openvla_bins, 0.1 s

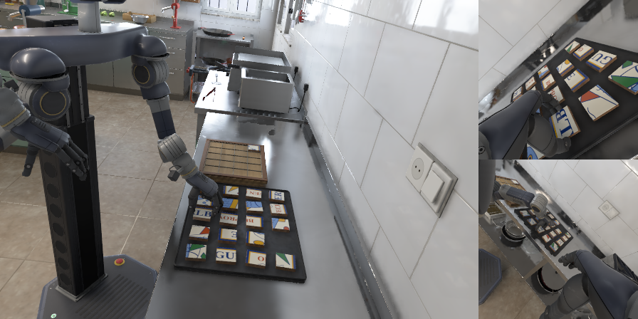R -422 27 810, -13 88 46, 96 -1 28, 96, tips 15 -12 123, 21 106 124, 4 106 125, -13 107 122, -28 104 102. L -117 169 1153, -12 88 45, -99 -14 0, 51, tips 15 -13 124, 24 -79 125, 7 -79 125, -10 -40 59, -21 -39 54. Base. Camera 715, 12 -88 -45

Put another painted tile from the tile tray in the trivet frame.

128 128 128 128 128 128 255 128 128 128 128 128 128 128 128 128 128 128 128 128 128 128 132 118 130 127 133 130 97 128 128 128 128 128 128 128 128 128 128 128 128 128 128 128 128 128 128
